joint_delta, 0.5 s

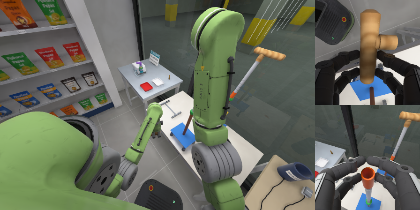R joints -37 21 91 40 98 124 -113, 598 0 1475, 85 -13 -51, -15 -99 1, 1, tips 19 -10 143, 18 7 142, -18 18 146, -18 -17 146. L joints -1 -32 65 80 60 -148 -82, 410 193 981, 0 0 -100, 80 59 0, 26, tips 19 22 146, 18 -20 146, -18 -20 146, -18 20 146. Torso joints 827. Base. Camera 104 34 1672, 60 28 -75, 42 -91 0

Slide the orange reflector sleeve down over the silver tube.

R500468501523506490511499t500500500i500500500m500488496r500512496 L498499501500500500502485t500491497i500512496m501512496r501486495 B500500500
